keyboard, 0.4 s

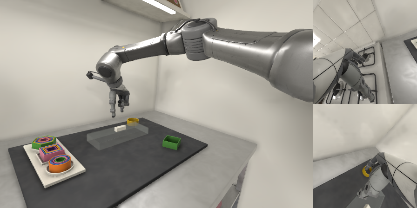R -160 222 725, 0 100 -1, 28 1 96, 46, tips 12 8 134, 16 94 135, 7 47 80, -11 43 71. L -363 66 124, 0 100 0, 95 0 -30, 104, tips 9 10 133, 25 -112 135, 7 -113 135, -11 -113 131. Base. Camera 320, 2 23 97, 100 -9 0

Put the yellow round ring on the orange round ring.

R> d49 f11 w60 e1
